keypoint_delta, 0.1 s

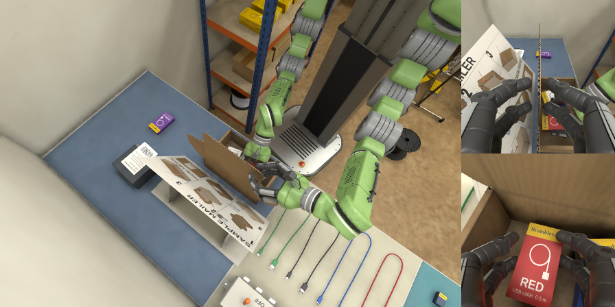R 90 911 308, -23 76 -60, -93 0 36, 45, tips 18 -31 146, 18 30 146, -18 33 147, -18 -33 147. L 93 674 235, -70 47 54, 62 1 79, 15, tips 18 16 147, 18 -16 146, -18 -16 147, -18 16 147. Base. Camera 1763, 2 91 41, 100 -2 0

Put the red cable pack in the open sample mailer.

R500502500505501499497501502t500499500i500501500m500468490r500530491 L499504508495504493490495487t500499499i500499501m500499500r500501500 B500500500
